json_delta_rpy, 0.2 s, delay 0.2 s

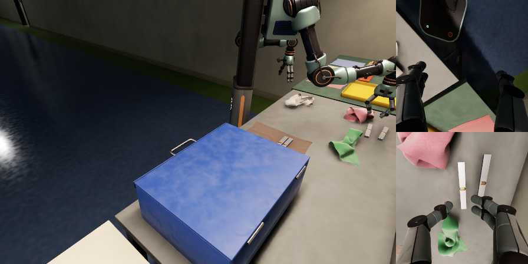R 521 -272 932, 0 0 -100, 84 -54 0, 34, tips 0 -26 146, 12 25 146, -12 25 146. L 197 266 918, 0 0 -100, -26 97 0, 126, tips 0 75 145, 12 -74 147, -12 -74 147. Base. Camera -246 -1371 1458, -9 84 -54, 99 10 0

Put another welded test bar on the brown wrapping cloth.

{"right": {"position": {"x": 2.0, "y": 3.2, "z": -25.4}, "rotation": {"roll": -0.3, "pitch": -0.5, "yaw": 0.0}}}
